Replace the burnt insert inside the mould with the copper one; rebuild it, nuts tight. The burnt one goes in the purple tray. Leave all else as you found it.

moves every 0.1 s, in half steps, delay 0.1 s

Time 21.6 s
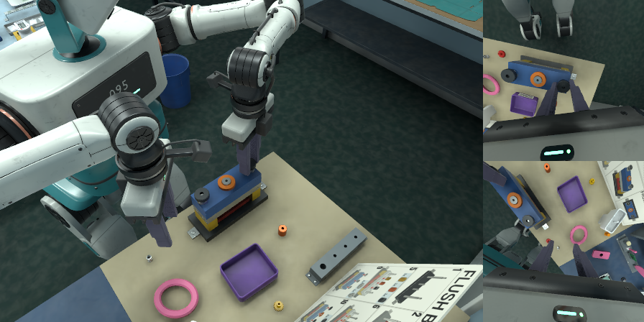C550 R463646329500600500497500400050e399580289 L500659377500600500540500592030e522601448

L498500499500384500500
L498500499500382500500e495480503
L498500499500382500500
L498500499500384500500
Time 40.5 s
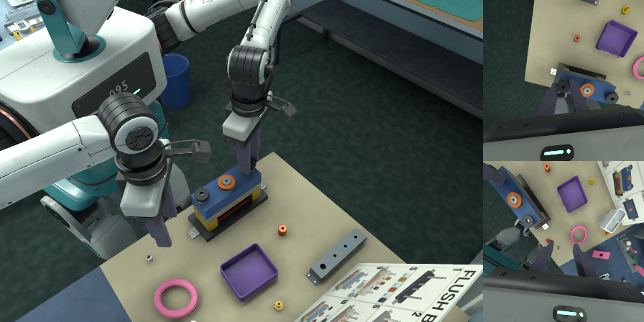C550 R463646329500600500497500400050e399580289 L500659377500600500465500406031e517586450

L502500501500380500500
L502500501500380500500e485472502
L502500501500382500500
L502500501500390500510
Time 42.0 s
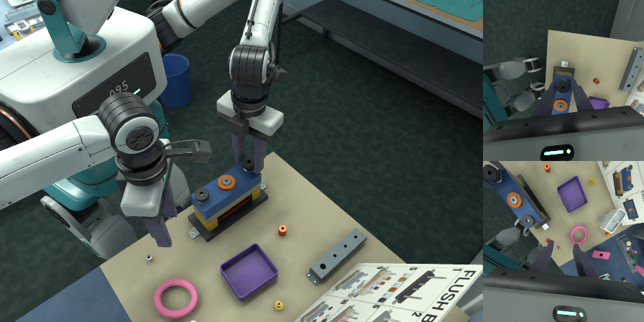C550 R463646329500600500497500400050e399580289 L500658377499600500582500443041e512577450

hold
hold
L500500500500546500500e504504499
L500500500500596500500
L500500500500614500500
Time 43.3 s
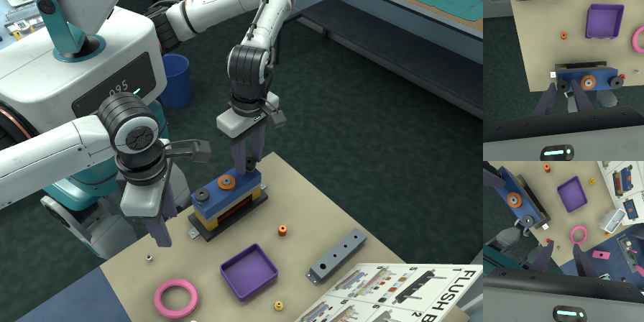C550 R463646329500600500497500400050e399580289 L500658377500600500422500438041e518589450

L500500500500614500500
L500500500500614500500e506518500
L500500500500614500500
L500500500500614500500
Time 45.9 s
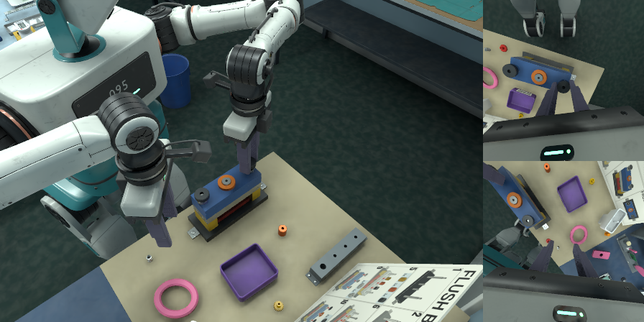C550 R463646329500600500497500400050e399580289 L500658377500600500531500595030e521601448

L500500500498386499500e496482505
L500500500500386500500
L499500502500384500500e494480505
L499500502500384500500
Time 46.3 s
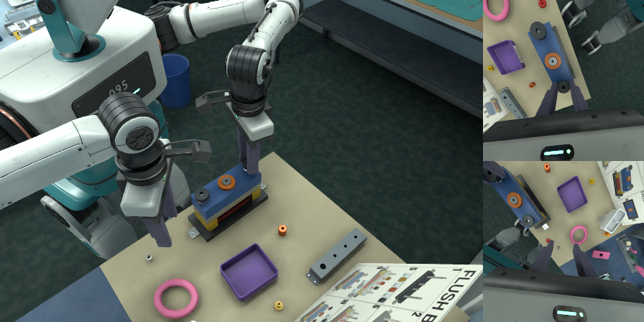C550 R463646329500600500497500400050e399580289 L500658377500600500448500585030e521597449

L499500502500386500500
L499500502500386500500e494478507
L499500502500384500500
L499500502500384500500
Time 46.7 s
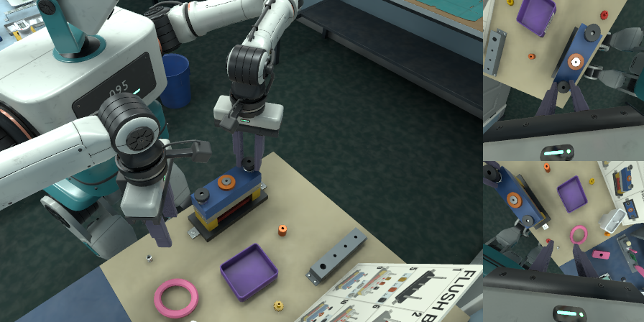C550 R463646329500600500497500400050e399580289 L500658377500600500401500515030e519593449

L499500502500386500500e491478502
L499500502500386500500
L499500502500386500500
L498500501500386500500e489474501
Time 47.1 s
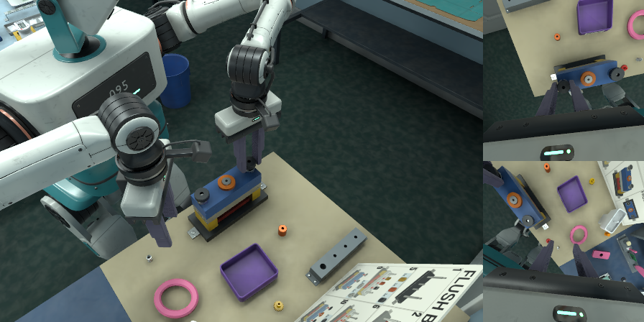C550 R463646329500600500497500400050e399580289 L500658377500600500425500434030e518588450

L498500501500384500500
L498500501499384502500e487474502
L498500501499386502500
L498500501500386500500
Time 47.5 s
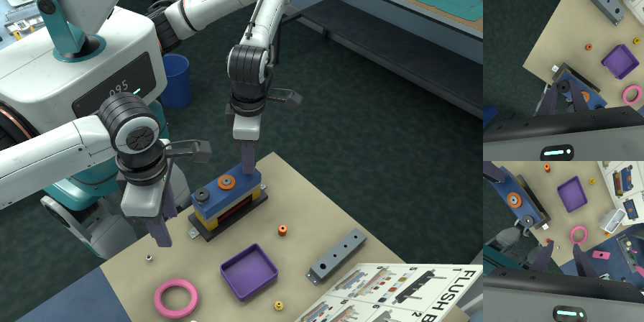C550 R463646329500600500497500400050e399580289 L501658377500600500502500400030e515583450

L498500501500386500500e485472500
L498500501499394502500
L498496499499434502500
L498494499500476500500
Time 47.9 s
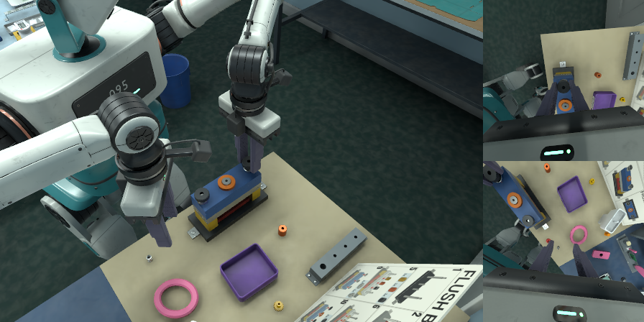C550 R463646329500600500497500400050e399580289 L500658377500600500576500435030e512578450

hold
hold
L500498500
hold
L500496500
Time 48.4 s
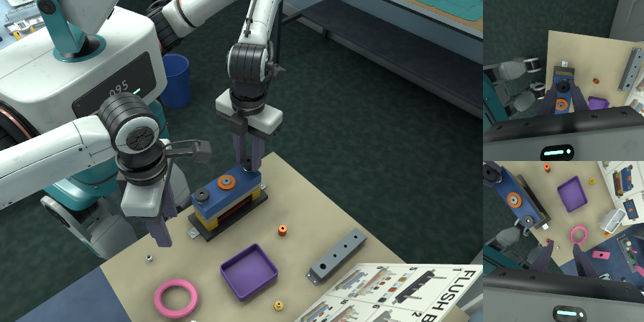C550 R463646329500600500497500400050e399580289 L500658377500600500582500443030e512577450

L501482498500502500500
L506470493500506500500
L523474480500516500500
L540484464500530500500e500506471
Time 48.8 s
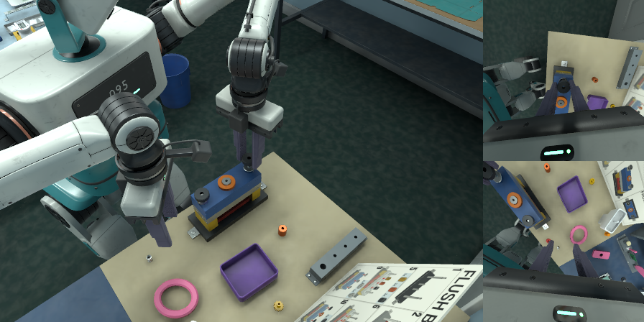C550 R463646329500600500497500400050e399580289 L501654377500600500581500441030e511576450

L557492448500544500500
L569500437500554500500
L575516431500560500500
L575530431499562498500
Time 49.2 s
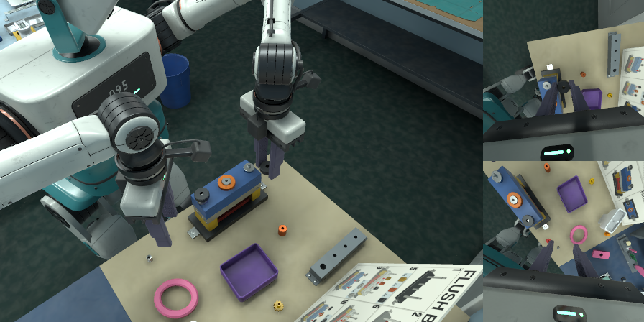C550 R463646329500600500497500400050e399580289 L514652364499600501554501416030e513583437

L575540433497562497500e498546430
L572548436499560498500e490548428
L562560446499552498500
L549574456499540498500
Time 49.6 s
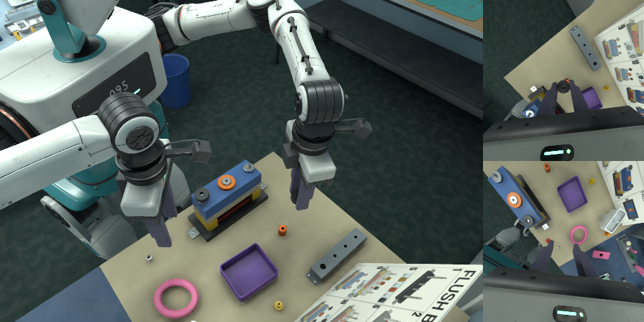C550 R463646329500600500497500400050e399580289 L528660352498600501517501401030e512592424

L529588473499524498500
L512592489499510498500
L505576497
L502556499e502520499
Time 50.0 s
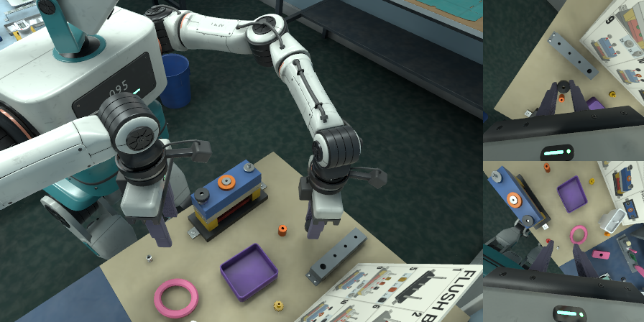C550 R463646329500600500497500400050e399580289 L535678346499600501497501400030e512604416

L500538500
L498526499500500500516
L500514500
hold
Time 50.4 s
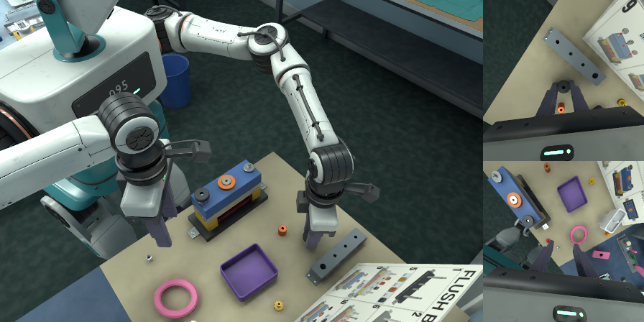C550 R463646329500600500497500400050e399580289 L535688345499600501497500400030e512608416

hold
hold
hold
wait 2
R503502509500518500500 L500482500
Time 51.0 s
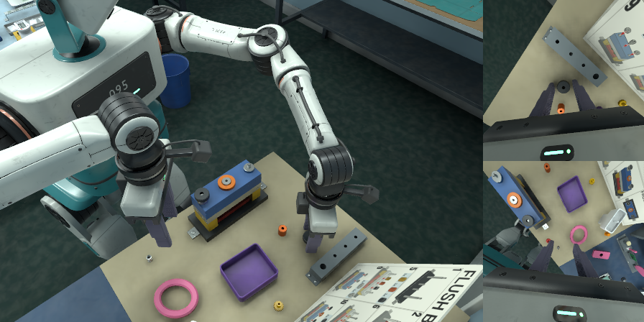C550 R463646329500600500497500400050e399580289 L535688345499600500497500400046e512608416

R509506519500538500500 L500462500
R517508534500564500500 L500436500498502499500
R522512544500584500500 L499420502500508500500
R524512551500596500500e534464540 L502414509500526500500
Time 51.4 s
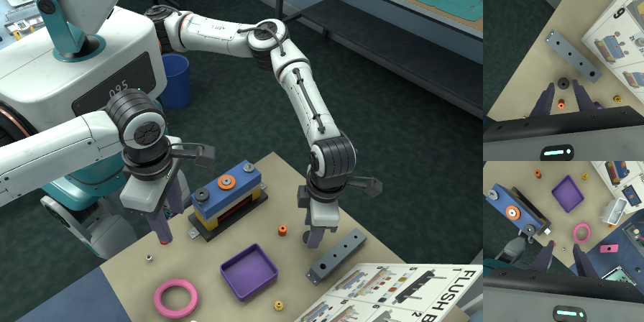C550 R465647333500600500469500405050e402578291 L535680345500600500496500400046e512605417

R524514553500602500500e532460545 L500420515500548500529
R524514553501604498500e533462550 L499440523500572500500e502468521
R524514553501602498500 L500462527500590500500e508478528
R524512551500598500500 L500476529502596501500e510490528
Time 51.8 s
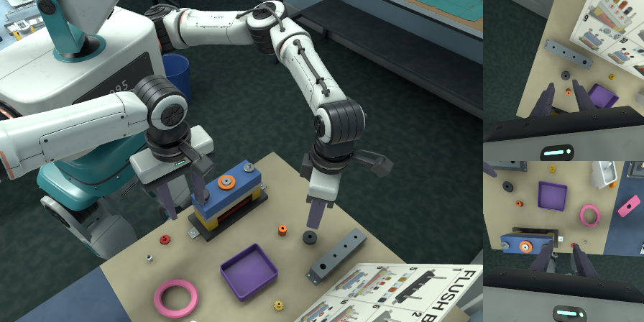C550 R470650344500600500412500452050e410570301 L535663348500600500462500407046e512597420

R523512549500590500500 L500480527502598501500e510496530
R516510536500570500500 L502484528500598500500e512496529
R510506522501546498500 L500482529500598500500e512496531
R505502512501524498500 L500482527501598498500e510496530
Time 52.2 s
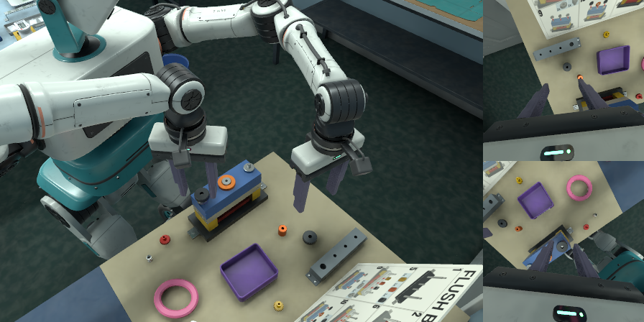C550 R474653354499600499401499515050e417563312 L535659355500600500410500457075e515595427

L500482527501596498500e509496526
R500500500 L500482527502594501500e506498527
L501484525502588501500e507502525
L501488519500568500500e506500521
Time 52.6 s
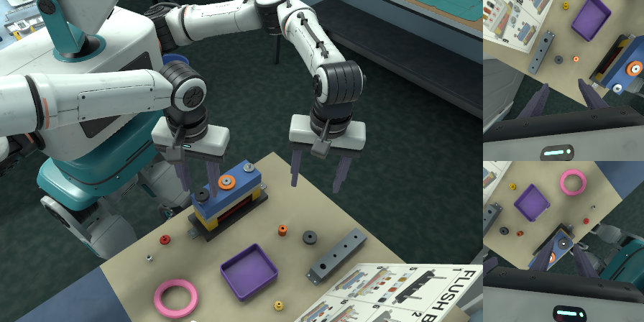C550 R475653356500600500403500526050e417562314 L535655361500600500404500528075e517594433

L500492515500546500500
L498496506500524500500
L499500502
hold
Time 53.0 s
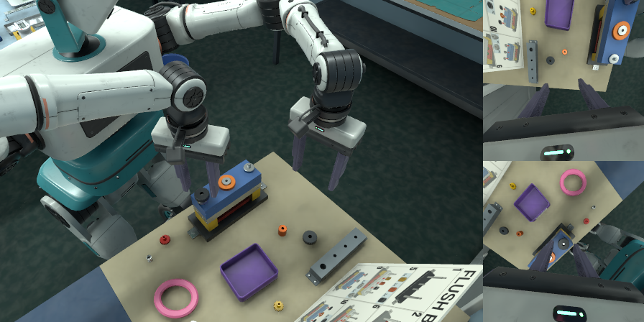C550 R475653356500600500403500525050e417562314 L535653364501600500421501562075e518594437

hold
R500502500500514500496 L500500500
R500506500500528500500
R500510500500538500500
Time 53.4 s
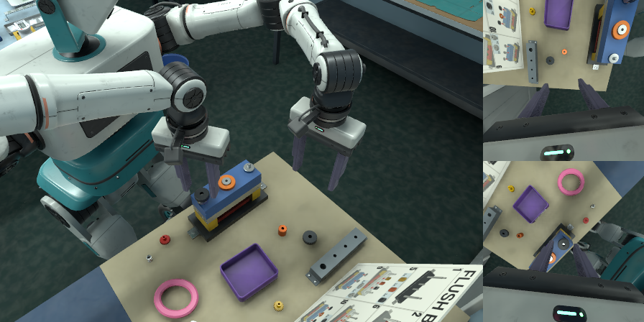C550 R475653356500600500405500532050e417562314 L535653364500600500421500562075e518595437

R498512499500542500500
R500514500500530500500
R500516500500514500500
R500520500
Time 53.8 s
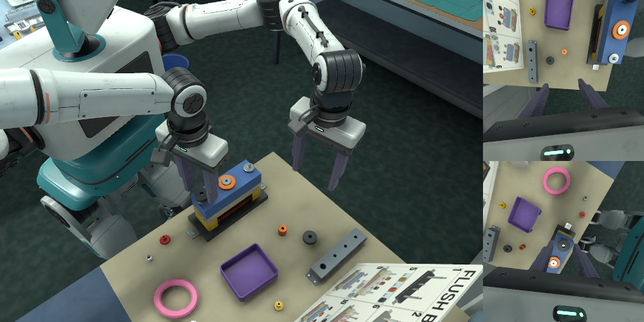C550 R475657356500600500416500555050e417560317 L535653364500600500421500561075e518595437

R500520500
R500514500500500500476
hold
hold
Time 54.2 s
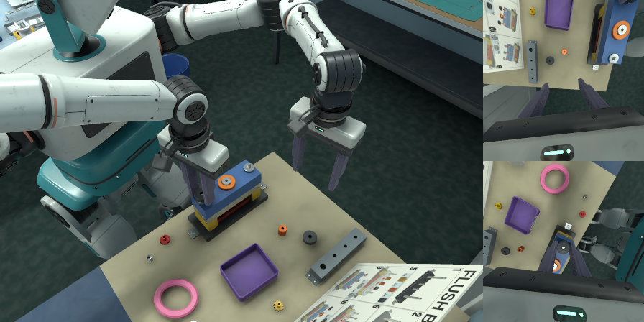C550 R475659356500600500417500555030e418561317 L535653364500600500421500561075e518594437

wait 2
R500500500500450500500
R500500500500402500500
R500500500500384500500
R500500500500384500500
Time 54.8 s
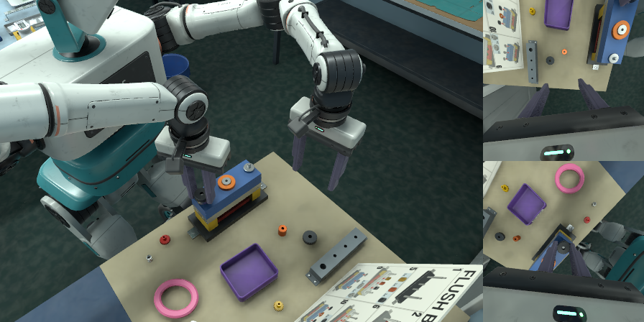C550 R475659356500600500402500522030e419564313 L535653364500600500421500561075e518595437

R500500500500384500500
R500500500500384500500
R500500500500384500500
R500500500500384500500e508532480
